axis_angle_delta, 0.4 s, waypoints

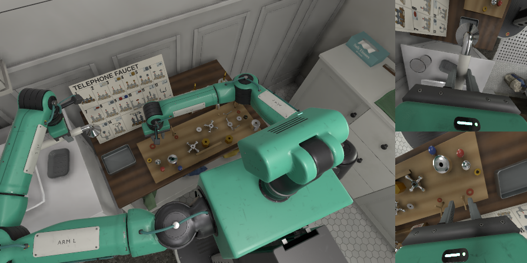R 499 190 124, -1 0 -100, 4 100 0, 33. L 506 498 343, 0 0 -100, -99 -13 0, 23. Base. Camera -6 270 1141, 41 -23 -88, -38 -92 7

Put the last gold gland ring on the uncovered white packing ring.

right position: -4.7 6.4 -4.5; rotation: 0.05 -0.01 1.00 7.0
left position: 0.0 0.0 0.1; rotation: 0.33 0.73 -0.60 0.6; gripper: 0.0
base: 0.1 0.0 0.0
